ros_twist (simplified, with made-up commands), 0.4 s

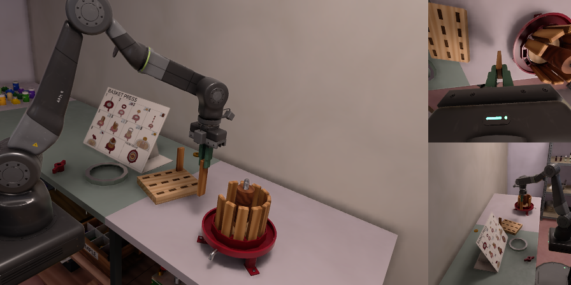R 471 -305 219, 0 1 -100, -7 -100 -1, 11. Base. Camera -235 -815 643, 76 52 -38, 60 -79 11

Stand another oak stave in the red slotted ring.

twist: {linear: {x: -0.033, y: -0.159, z: -0.003}, angular: {x: 0.00, y: 0.00, z: 0.12}}
gripper: {position: 0.000}
cmd_vel: {linear: {x: 0.000, y: 0.000}, angular: {z: 0.000}}
